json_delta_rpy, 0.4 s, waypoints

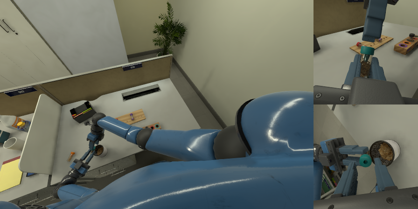R 411 308 176, -30 51 -81, 70 -46 -55, 36. L 388 343 130, 74 -67 -11, -67 -71 -20, 22. Base. Camera 98 -24 922, 53 -19 -83, -33 -94 0

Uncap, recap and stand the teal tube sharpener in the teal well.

{"right": {"position": {"x": -7.2, "y": 13.8, "z": -21.0}, "rotation": {"roll": -0.6, "pitch": 1.2, "yaw": -1.5}, "grip": 0.29}, "left": {"position": {"x": -0.1, "y": 0.2, "z": 0.0}, "grip": 0.15}}
